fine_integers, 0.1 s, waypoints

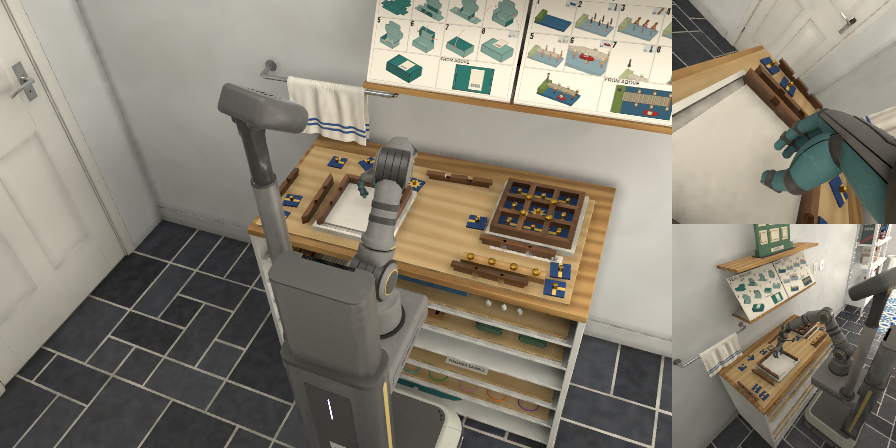R 462 183 87, 1 1 -100, 4 100 1, 27, tips 13 20 105, 18 59 106, 3 59 106. Base. Camera -837 -463 1341, 63 38 -68, 43 -90 -11
46172,18337,8687,578,31321,194,2710,1270,1958,10471,1822,5933,10577,309,5923,10555,0,0,0

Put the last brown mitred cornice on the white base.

46084,25760,8216,977,31219,423,2707,1252,1997,10482,1819,5960,10582,312,5938,10552,0,-43,-1
